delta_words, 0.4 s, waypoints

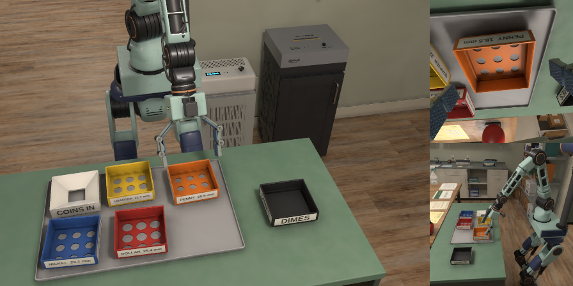R -54 786 864, 11 89 -44, 93 7 37, 138. Base. Camera 864, 0 64 77, 100 -1 0

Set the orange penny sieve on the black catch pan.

R right 1 down 8 away 3 tipaway 2 cw 7 tipright 3 B500500500
